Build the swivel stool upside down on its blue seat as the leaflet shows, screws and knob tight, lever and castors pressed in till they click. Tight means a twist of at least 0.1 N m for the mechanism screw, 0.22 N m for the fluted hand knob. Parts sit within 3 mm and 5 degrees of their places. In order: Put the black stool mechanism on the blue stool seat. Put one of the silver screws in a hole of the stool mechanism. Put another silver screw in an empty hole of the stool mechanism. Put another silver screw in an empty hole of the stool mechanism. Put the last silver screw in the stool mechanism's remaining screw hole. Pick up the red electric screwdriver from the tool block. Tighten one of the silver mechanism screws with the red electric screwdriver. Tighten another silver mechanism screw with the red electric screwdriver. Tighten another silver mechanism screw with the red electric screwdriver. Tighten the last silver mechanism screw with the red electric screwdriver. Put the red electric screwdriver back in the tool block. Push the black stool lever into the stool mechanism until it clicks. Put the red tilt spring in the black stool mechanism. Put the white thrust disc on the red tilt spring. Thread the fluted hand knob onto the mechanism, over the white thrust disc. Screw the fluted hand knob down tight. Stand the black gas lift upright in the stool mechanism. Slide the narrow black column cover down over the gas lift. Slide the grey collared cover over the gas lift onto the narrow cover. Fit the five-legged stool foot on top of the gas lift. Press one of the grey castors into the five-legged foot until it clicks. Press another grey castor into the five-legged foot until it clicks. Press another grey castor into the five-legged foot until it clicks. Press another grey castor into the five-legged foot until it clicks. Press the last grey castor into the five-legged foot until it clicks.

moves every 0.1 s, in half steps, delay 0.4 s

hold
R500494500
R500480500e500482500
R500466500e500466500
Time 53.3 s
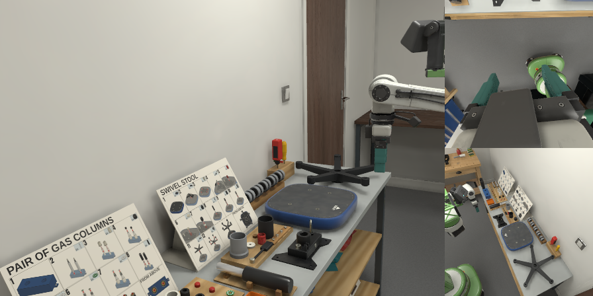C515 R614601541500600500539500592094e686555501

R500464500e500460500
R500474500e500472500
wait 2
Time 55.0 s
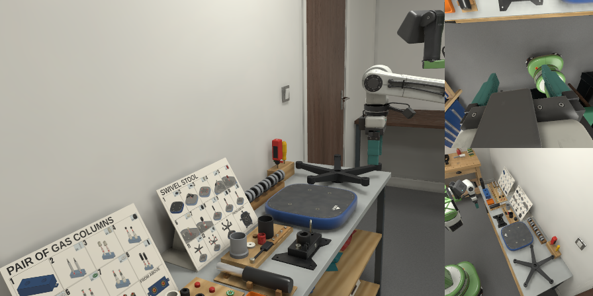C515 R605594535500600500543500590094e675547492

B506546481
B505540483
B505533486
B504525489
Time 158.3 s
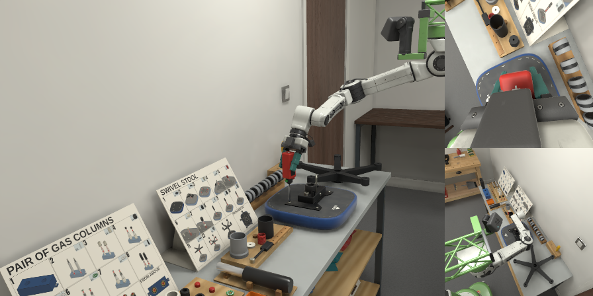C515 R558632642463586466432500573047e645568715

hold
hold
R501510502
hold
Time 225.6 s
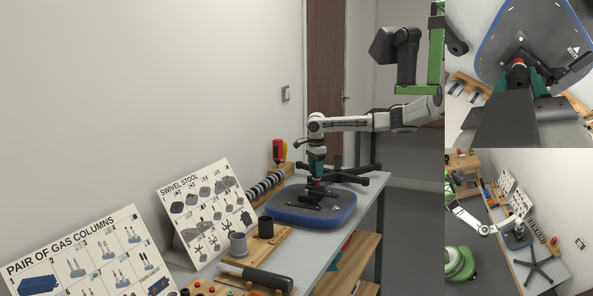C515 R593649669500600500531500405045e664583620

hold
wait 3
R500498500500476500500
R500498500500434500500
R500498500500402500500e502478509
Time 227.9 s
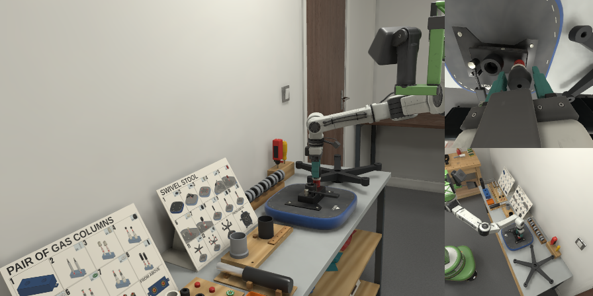C515 R593649669500600500511500599056e664570624

R500500500500390500500e497490503
R500498500500390500500
R500498500500390500500e497488503
R500500500500390500500
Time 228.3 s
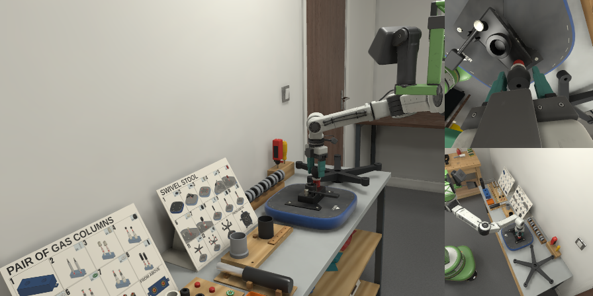C515 R593649669500600500436500577056e664569624

R500498500500390500500
R502500499500390500500e503490500
R500500500498390501500
R500498500500412500500
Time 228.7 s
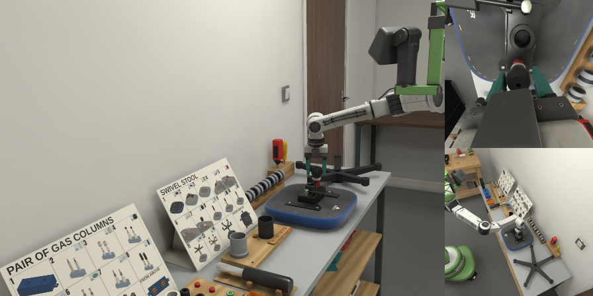C515 R593649669500600500400500507056e663566625

R499500498500456500500
hold
hold
R500498500500500500460
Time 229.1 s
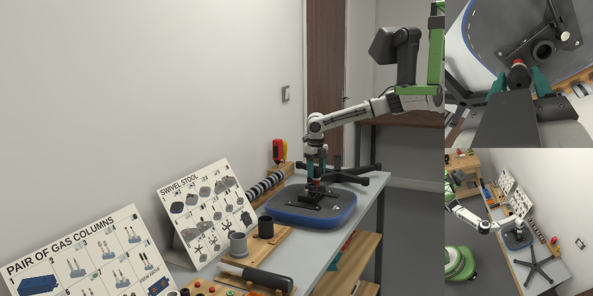C515 R593649669500600500425500434056e663565625

R500498500500500500460
R500498500500500500460
hold
R502500499500500500460
R502500499500500500460
R502500499500500500490
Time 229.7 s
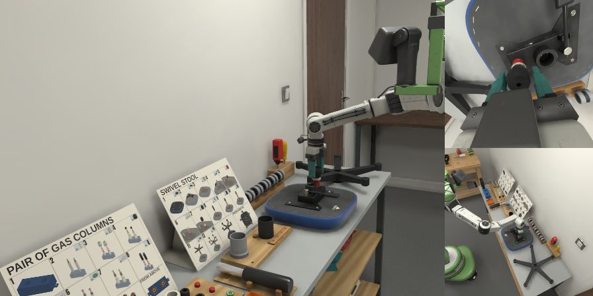C515 R593649669500600500433500426056e663565625

R502500499500500500490
R502500499500524500490e498496501
R502500499500568500500
R502500499500598500500
R500500497500610500500e504504499
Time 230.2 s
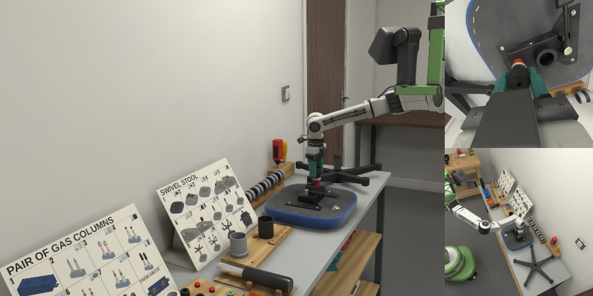C515 R593649669500600500433500426045e663565625

R499500498500612500500
R499500498500612500500
R499500498500610500500e503508497
R499500498500610500500
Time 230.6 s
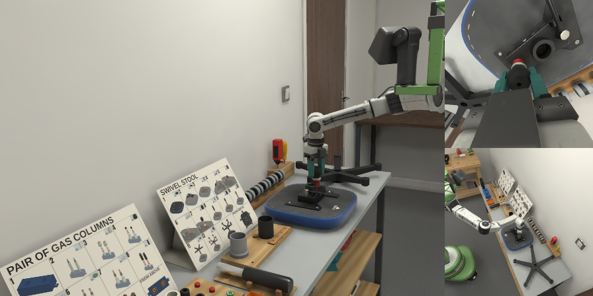C515 R593649669500600500405500468045e663566625

R499500498500612500500e502506499
R496500498500612500500
R496500498500612500500
R496500498500612500500e500510497
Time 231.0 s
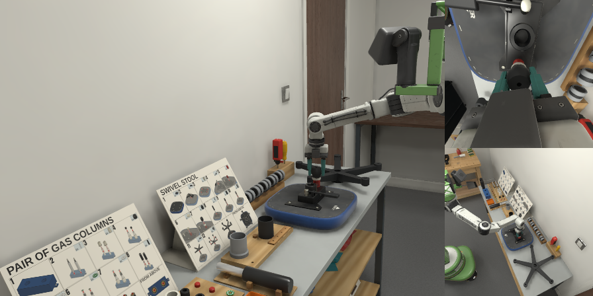C515 R594649669500600500411500546045e664568625

R494500500500612500500
R496498501500610500500
R496498501500610500500e496510498
R496498501500612500500
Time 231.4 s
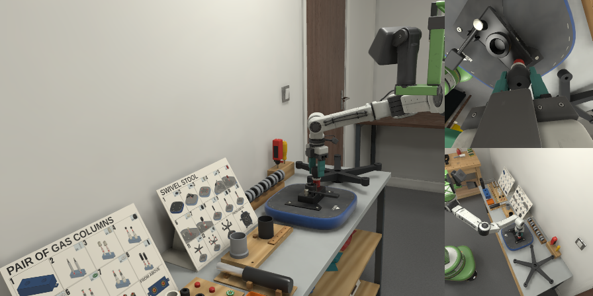C515 R594649669500600500472500596045e665570624

R496498501500612500500e492510499
R494498502500612500500
R495498504500612500500e495512497
R495498504500610500500
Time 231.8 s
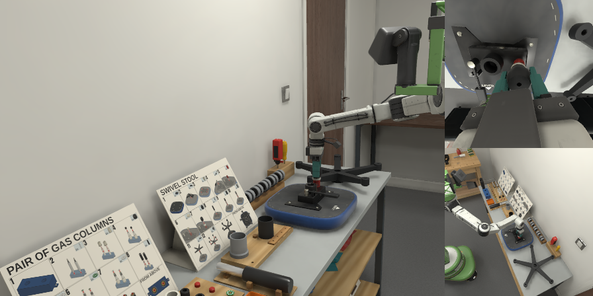C515 R594649668500600500550500587045e665573623

R497498503500610500500
R497498503500612500500e493516495
R498498504500612500500
R498498504500612500500e493514495
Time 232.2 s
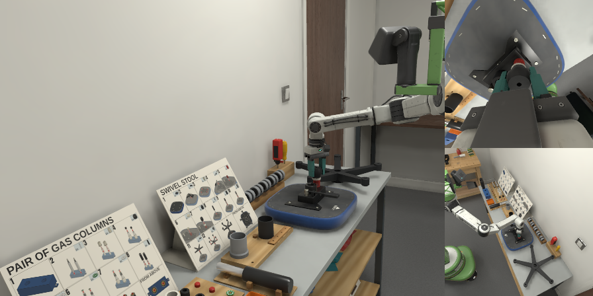C515 R593649668500600500597500524045e665576623

R500498503500612500500
R500498503500612500500e495518494
R500498503500588500500
R500498503500544500500
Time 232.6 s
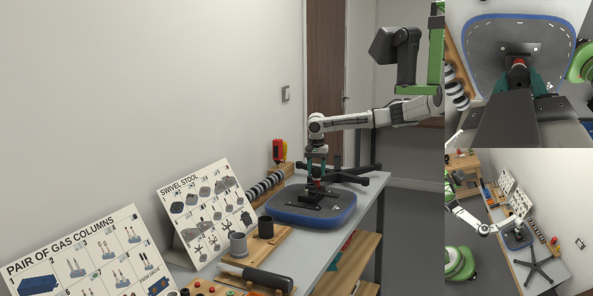C515 R593650668500600500585500447045e664579621

hold
hold
R501498502500500500511
hold
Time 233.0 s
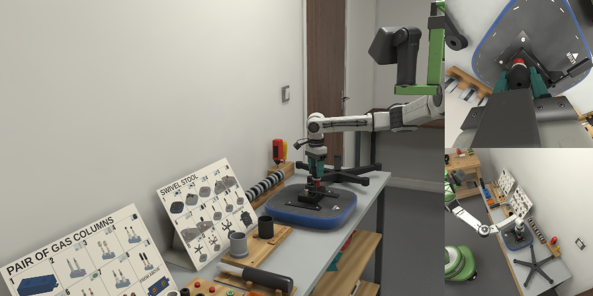C515 R593650669500600500532500405045e664583620

hold
hold
hold
hold
R499500498500492500500
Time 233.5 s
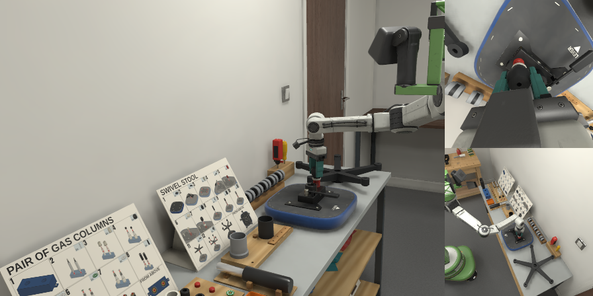C515 R593650669500600500530500404047e664583620

R499500498500454500500e502484506
R500498500500414500500
R501498502500394500500
R500500500498390501500e501482507
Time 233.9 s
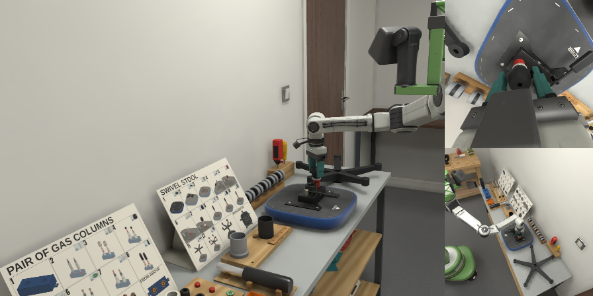C515 R593649669500600500532500405056e664583620

R500500500500390500500
R502498499500390500500e501480507
R500498497500390500500
R500498500500390500500e500480506
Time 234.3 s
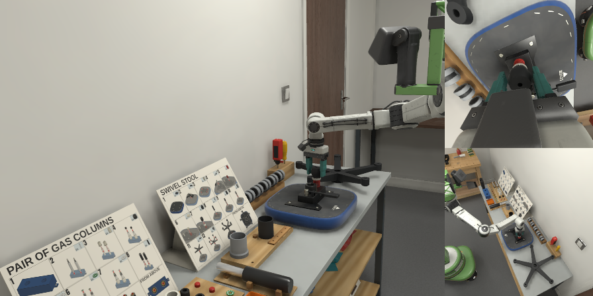C515 R593650669500600500585500448056e664579622

R500500500500388500500
R500498500500388500500
R501498502500390500500e498484504
R500500500500390500500
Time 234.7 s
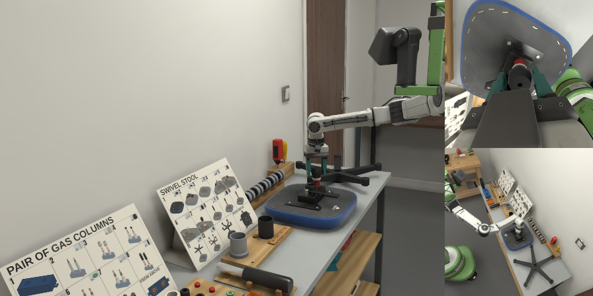C515 R593649669500600500597500525056e664575623

R500500500500390500500e500484503
R500500500500390500500
R500496500500390500500
R502500499500390500500e498486504
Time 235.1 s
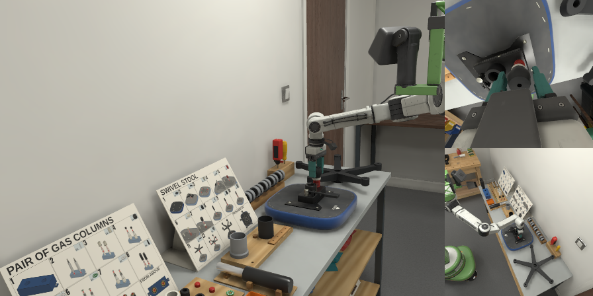C515 R593649669500600500549500587056e664572624

R502500499500390500500
R500498500500390500500
R500498500500390500500e498490501
R501500502500390500500
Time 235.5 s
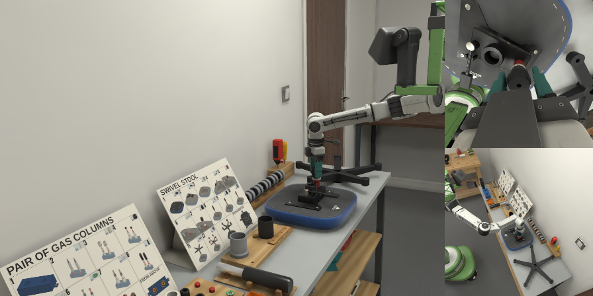C515 R593650669500600500461500592056e664569624

R500500500500390500500e498488501
R499500498500390500500
R500498500501388502500e500488503
R500498500500388500500
